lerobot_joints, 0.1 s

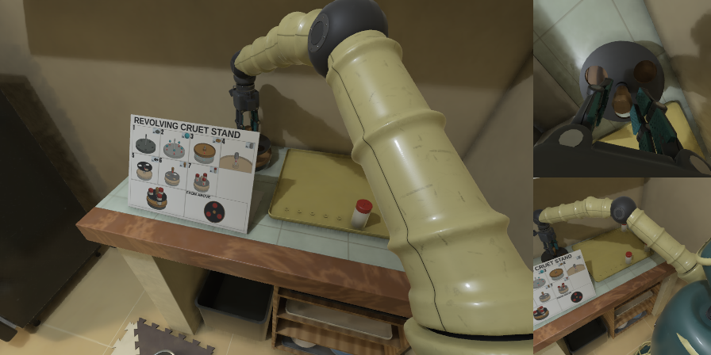R joints 121 -3 20 54 -17 -69 -1, 971 -44 146, 0 0 -100, 34 -94 0, 41. Torso joints 596. Base. Camera 135 -11 595, 76 -10 -64, -12 -99 0
{"j1.pos": 120.7, "j2.pos": -2.9, "j3.pos": 19.9, "j4.pos": 54.1, "j5.pos": -16.9, "j6.pos": -69.1, "j7.pos": -0.7, "grip.pos": 37, "t1.pos": 596.2, "forward.pos": 0.0, "left.pos": 0.0, "turn_left.pos": 0.0}

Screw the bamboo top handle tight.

{"j1.pos": 119.6, "j2.pos": 0.0, "j3.pos": 25.9, "j4.pos": 54.1, "j5.pos": -23.6, "j6.pos": -70.0, "j7.pos": -24.8, "grip.pos": 37, "t1.pos": 595.7, "forward.pos": 0.0, "left.pos": 0.0, "turn_left.pos": 0.0}
